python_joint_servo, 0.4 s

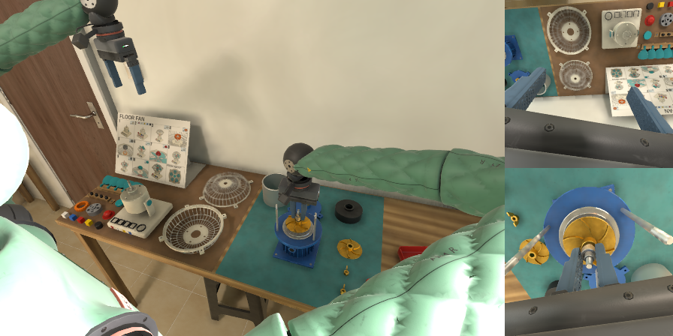R joints 104 39 -114 118 -88 71 -115, 656 -99 939, 0 0 -100, -21 98 0, 19. L joints 138 69 -102 124 123 -107 54, 516 350 1334, 0 0 -100, 8 100 0, 110. Torso joints 666. Base. Camera 108 -363 1571, 64 49 -59, 56 -82 -8
right.servo_j([1.818, 0.676, -1.994, 2.067, -1.531, 1.245, -2.010])
right.gripper.move(0.019)
left.servo_j([2.408, 1.198, -1.784, 2.163, 2.141, -1.862, 0.942])
left.gripper.move(0.110)
torso.move(0.666)
base.move(0.000, 0.000, 0.000)

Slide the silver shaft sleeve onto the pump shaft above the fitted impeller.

right.servo_j([1.805, 0.672, -1.998, 2.063, -1.544, 1.239, -2.007])
right.gripper.move(0.009)
